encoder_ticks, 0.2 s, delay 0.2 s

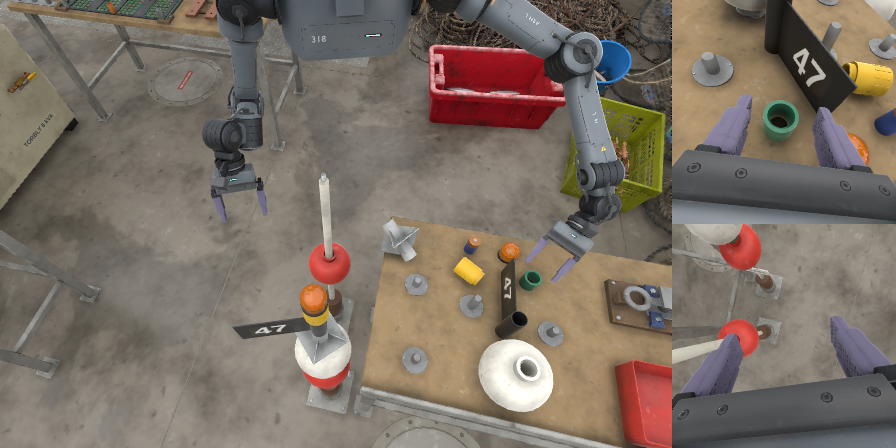R joints -8 10 -2 134 43 -104 140, 410 -299 987, 43 5 -90, 10 -100 0, 94. L joints 58 60 -94 54 -10 46 -123, 596 460 892, 53 -64 -56, -78 -63 0, 66. Torso joints 488. Base. Camera 953 -97 1808, -51 3 -86, 9 100 -1
1962,2158,2023,3573,2540,866,3639,94,2707,2730,976,2663,1935,2576,649,66,488,0,0,2048

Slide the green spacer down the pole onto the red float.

1961,2158,2023,3573,2540,866,3640,94,2677,2659,978,2578,1957,2585,649,66,488,0,0,2048
